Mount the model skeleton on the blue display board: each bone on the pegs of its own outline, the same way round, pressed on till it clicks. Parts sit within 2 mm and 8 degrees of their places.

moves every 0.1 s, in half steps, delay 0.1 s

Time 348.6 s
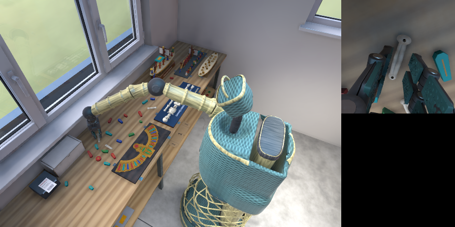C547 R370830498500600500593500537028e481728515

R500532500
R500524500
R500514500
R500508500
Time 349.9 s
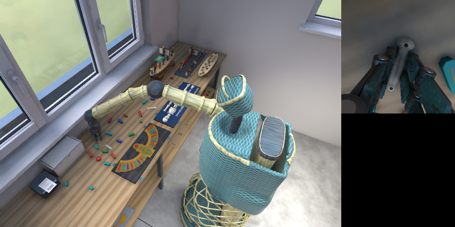C547 R369836498500600501593499537019e479733514

R499448502e511474510
R500426500
R501428498
R501444498500500500500
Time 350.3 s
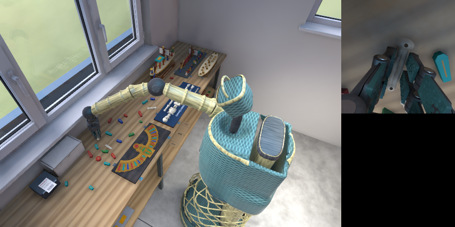C547 R369827498500600500593500537019e481727515

R502468501
hold
hold
hold
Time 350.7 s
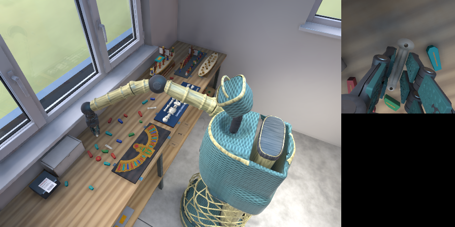C547 R370819498500600500593500537019e482723515

hold
R499500497
B500500496
R500500500 B500500485
